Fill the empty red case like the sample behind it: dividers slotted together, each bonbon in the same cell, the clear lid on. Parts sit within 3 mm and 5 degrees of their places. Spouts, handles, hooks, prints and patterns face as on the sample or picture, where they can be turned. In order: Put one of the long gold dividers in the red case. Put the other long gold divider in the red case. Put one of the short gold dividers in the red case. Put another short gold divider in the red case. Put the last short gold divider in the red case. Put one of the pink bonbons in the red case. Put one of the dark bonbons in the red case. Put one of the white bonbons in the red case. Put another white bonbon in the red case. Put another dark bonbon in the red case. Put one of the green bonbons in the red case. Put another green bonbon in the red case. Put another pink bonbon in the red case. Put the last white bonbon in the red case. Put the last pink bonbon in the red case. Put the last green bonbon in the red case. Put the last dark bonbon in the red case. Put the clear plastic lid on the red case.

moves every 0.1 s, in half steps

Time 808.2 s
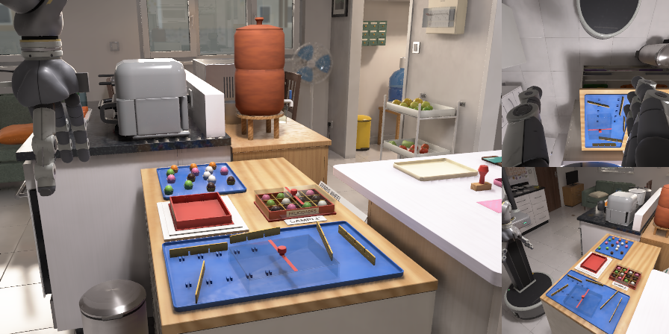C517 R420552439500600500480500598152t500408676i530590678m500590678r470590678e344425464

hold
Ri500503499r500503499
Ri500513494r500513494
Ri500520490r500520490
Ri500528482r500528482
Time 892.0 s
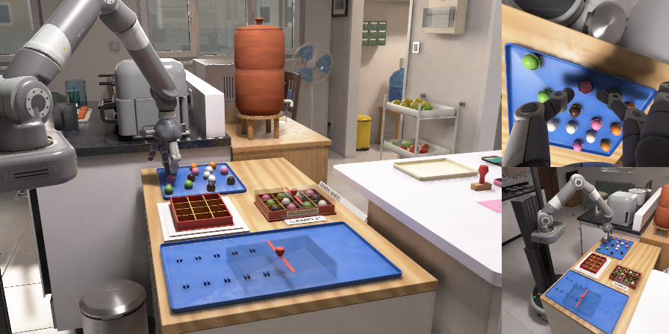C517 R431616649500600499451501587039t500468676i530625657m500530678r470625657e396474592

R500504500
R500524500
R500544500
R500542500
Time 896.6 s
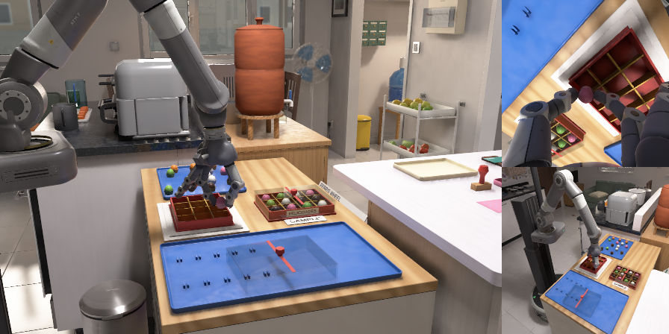C517 R481611556506600496414507550027t500475676i530625657m500525677r470625657e423461542

R502512492
R504522484
R504522488
R501518498
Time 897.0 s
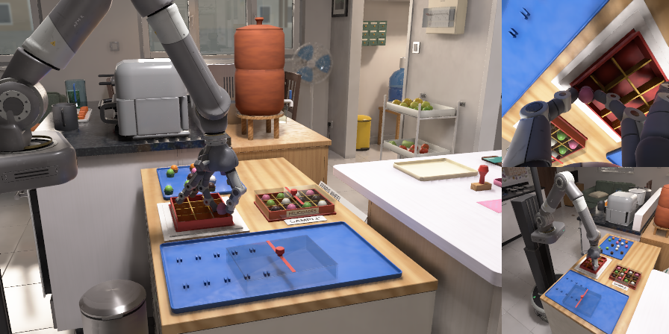C517 R482615553506600496414507550027t500475676i530625657m500525677r470625657e426463541

R499510502
hold
hold
Rt500496499m500499500
Rt500497499m500499500
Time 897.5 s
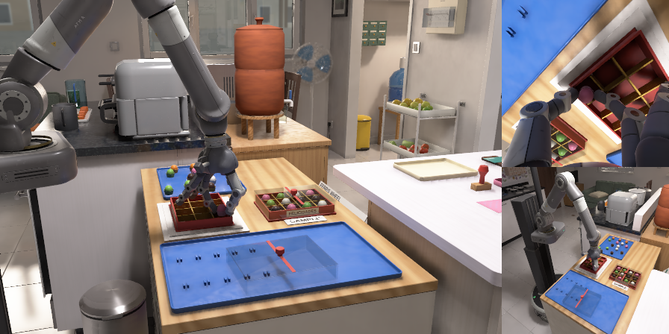C517 R482616554507600496414508550028t500474676i530625657m500525677r470625657e427463542

Rm500499500
Rt500497499m500500499
Rt500496499m500500499
Rt500495500
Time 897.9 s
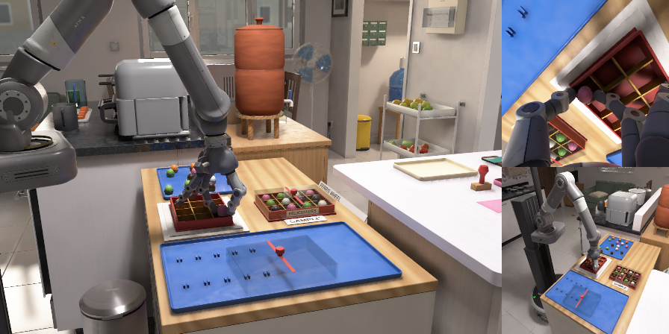C517 R482616554507600496414508550031t500471675i530625657m500525677r470625657e427463542

Rt500494501m500500501
Rm500500501
hold
Rt500499501
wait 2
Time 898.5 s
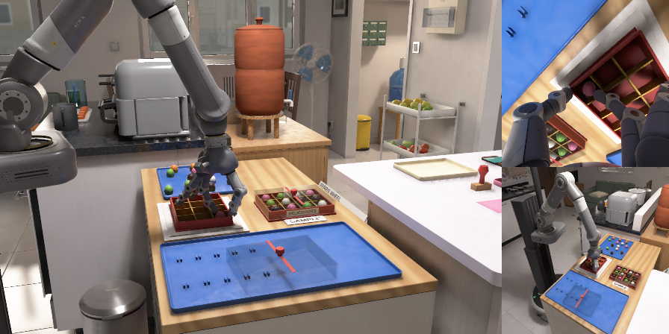C517 R482616554507600496414508550037t500465676i530625657m500525677r470625657e427463542

R499500497495510493500t500503500m500504501
R497498496491520487500
R497496501494514490500
R500498500m500502500
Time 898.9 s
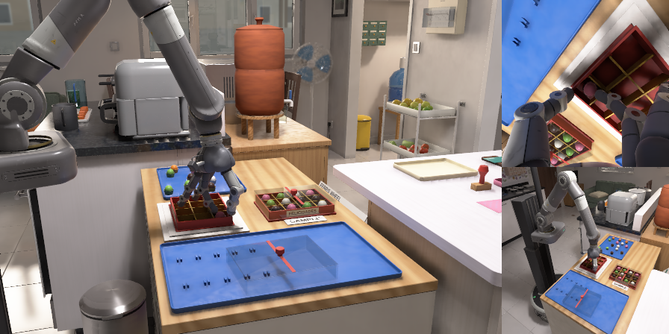C517 R481616553512599491420515558038t500467676i530625657m500528678r470625657e423463548

R502502496498500499500
Rt500501500
hold
hold
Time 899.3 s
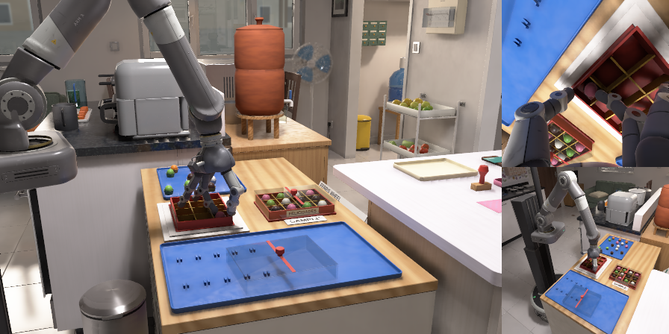C517 R481616553513599491420516558037t500468676i530625657m500529678r470625657e423463549

R505500498
R507500499m500501500
hold
hold
hold
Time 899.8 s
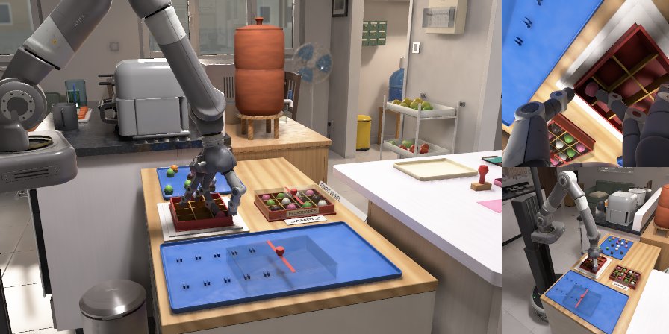C517 R482616553513599491420516558038t500468676i530625657m500530678r470625657e424463549

R503500499
hold
R503500499
hold
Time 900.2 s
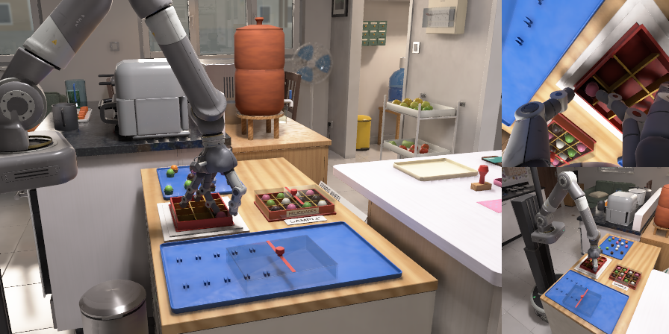C517 R483616553513599491420516558038t500468676i530625657m500530678r470625657e424463549

hold
R498476513
R494454529
R486460558502500501500
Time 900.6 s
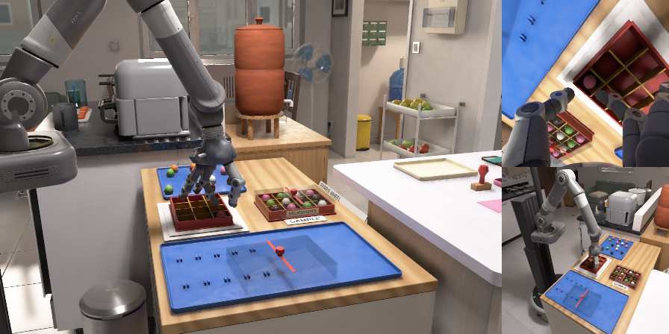C517 R482610557513599491420516558038t500468676i530625657m500530678r470625657e420460548

R481480585504498505500
R483492599504496506500
R483494599504496506500
R479496597504496505500e493512539
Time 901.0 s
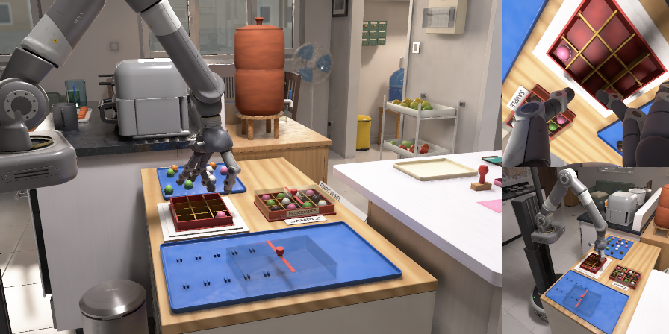C517 R478608578509599494418511556038t500468676i530625657m500530678r470625657e418461554

R480498596504496505500
R481500598504496506500
R481502598504496506500
R479504597504496505500
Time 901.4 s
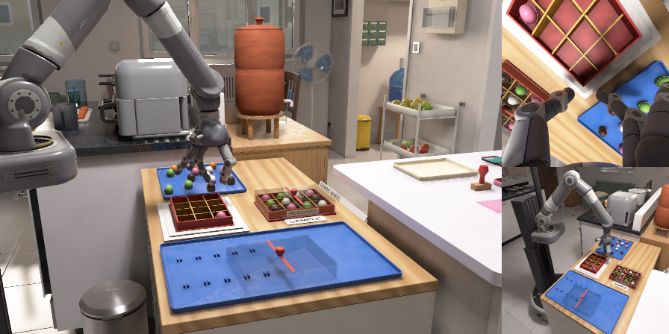C517 R474608597505600496416506554038t500468676i530625657m500530678r470625657e417464563

R480506596504496505500
R480512596504496505500
R482520592504496505500
R486530576503496504500
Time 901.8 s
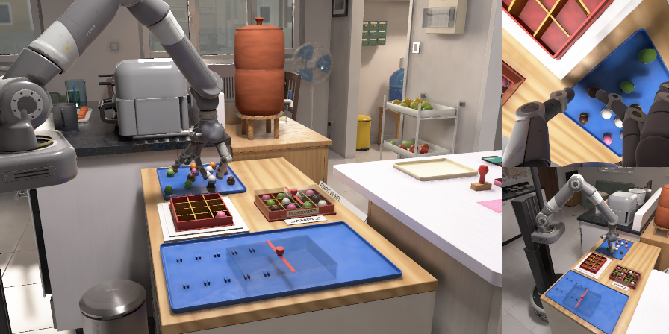C517 R469611621501600499414502551038t500468676i530625657m500530678r470625657e418471571

R489536557503496504500
R494526529
hold
hold
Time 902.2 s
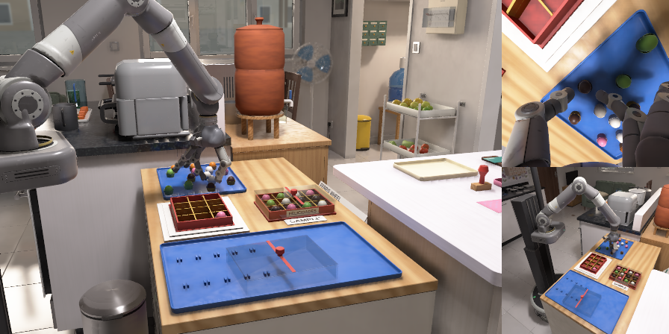C517 R468616626500600500414500550038t500468676i530625657m500530678r470625657e421476576

hold
R500520500
R498540499e504520518
R498540499e504522518
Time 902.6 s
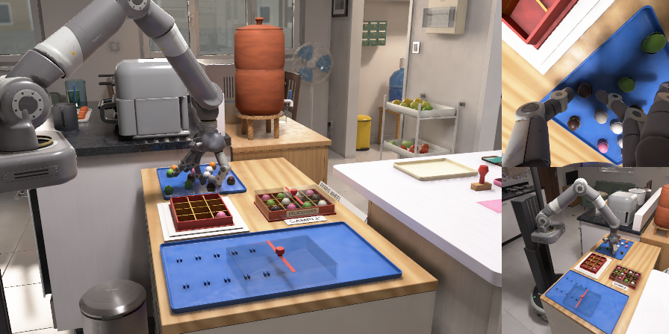C517 R468620626500600500414500550038t500468676i530625657m500530678r470625657e421478578

R498528499e506516510
R501514498e505508503
hold
R500500500
hold
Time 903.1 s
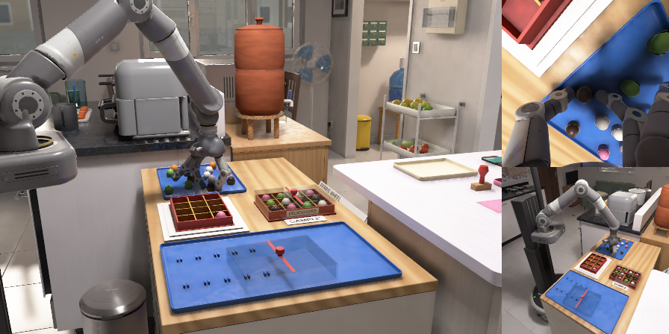C517 R468624626500600500414500550038t500468676i530625657m500530678r470625657e422480579

Rt500504501m500498501
Rt500506500m500494499
Rt500507499
Rt500507499m500494499
Rt500507498m500494498
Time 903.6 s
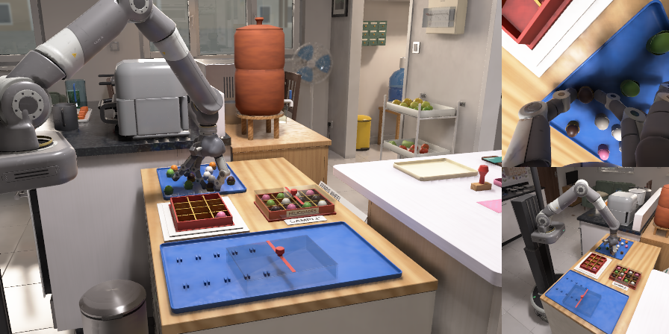C517 R468624626500600500414500550029t500473676i530625657m500526678r470625657e422480579

Rt500507499
hold
hold
hold
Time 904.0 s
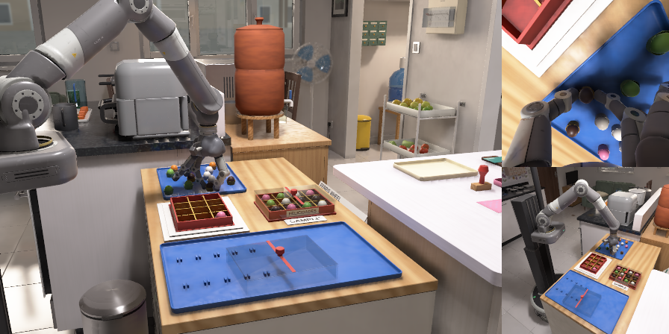C517 R468624626500600500414500550027t500476676i530625657m500526677r470625657e422480579

hold
R499474493
R499448479
R500442451499502497500
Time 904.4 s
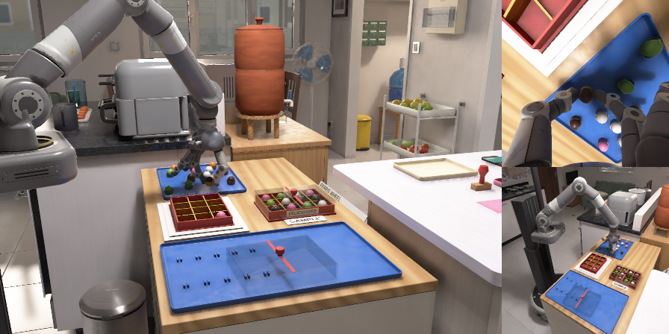C517 R467617623501600500414501551026t500476676i530625657m500526677r470625657e421476576

R502454422
R503468407498500499500
R504480401498500499500
R504488401496500498500
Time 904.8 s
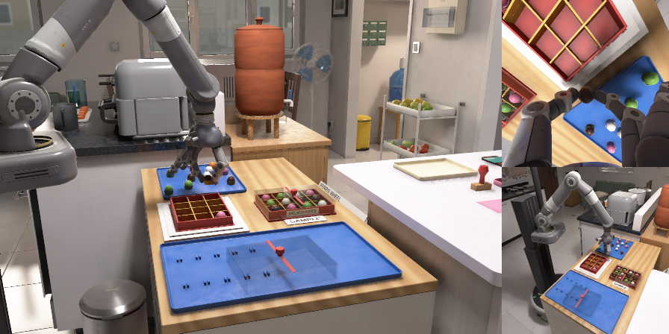C517 R468610602503600499414503551026t500476676i530625657m500526677r470625657e418466564

R504494401496500498500
R504498401
R502498400499500497500
R502500400497500496500
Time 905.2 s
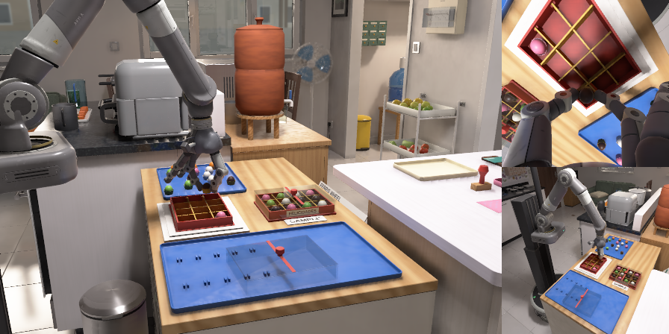C517 R469610583504600498414504551026t500476676i530625657m500526677r470625657e417460554

R502500400
R504502401498500499500e499486463
R504504401498500499500e499488466
R503506411496500498500e502492465
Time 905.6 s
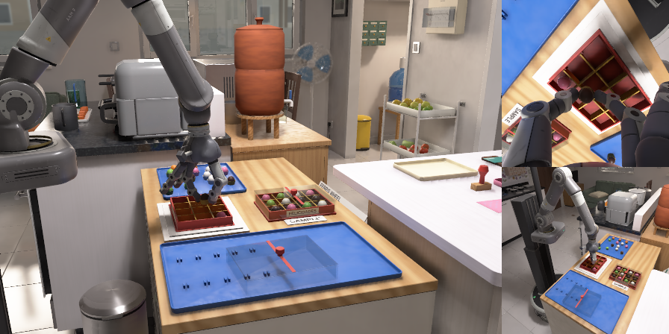C517 R470611558506600497414506550026t500476676i530625657m500526677r470625657e417457545

R502506427e505496469
R500504457
R500502487
hold
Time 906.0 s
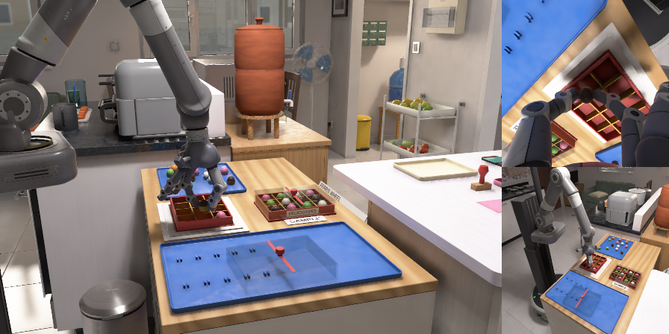C517 R470611550506600496414507550026t500476676i530625657m500526677r470625657e418457540

hold
R500512500
R501522498
R503524499
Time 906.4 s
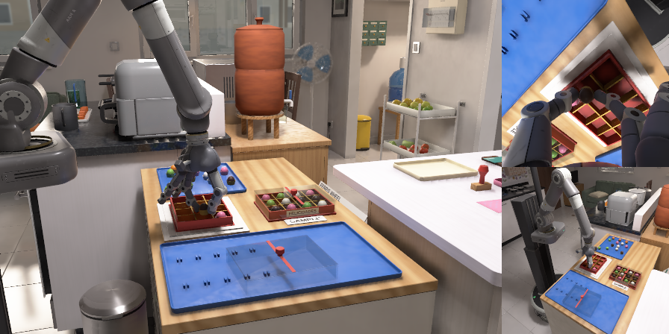C517 R470615550506600496414507550026t500476676i530625657m500526677r470625657e420458541

R502516501501500498500
R499508502
hold
hold
hold
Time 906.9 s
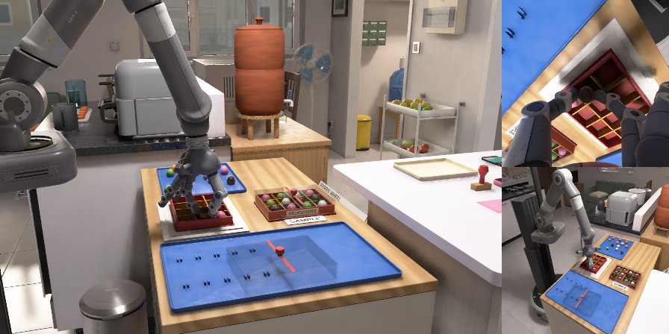C517 R470616551507600496414508550026t500476676i530625657m500526677r470625657e421459541

Rt500497499m500499500
Rm500499500
Rm500499500
Rt500497499
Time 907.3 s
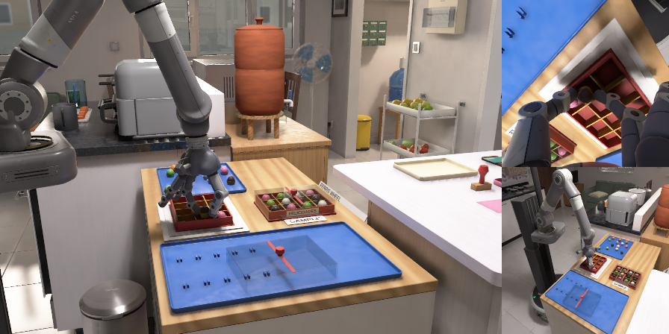C517 R470616551507600496414508550029t500473676i530625657m500526678r470625657e421459541

Rt500496499
hold
Rt500494501m500500499
Rt500494501m500501500
